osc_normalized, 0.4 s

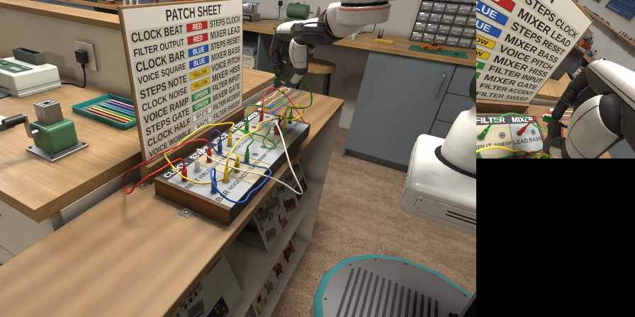R 538 69 182, 25 -21 -95, 77 -55 33, 0, tips 25 52 155, 26 77 157, 9 64 89, -14 61 79, -31 59 73. Base. Camera 245 830 421, 40 -76 -51, -87 -50 6

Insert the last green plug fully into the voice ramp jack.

[-0.007, 0.206, 0.000, -0.232, 0.087, 0.375, 0.99, -0.001, 0.000, 0.000, 0.000, 0.008, 0.005, 0.000, 0.000, 0.000, 0.000, 0.000, 0.000, 0.000, 0.000, 0.000, 0.000, 0.000, 0.000]
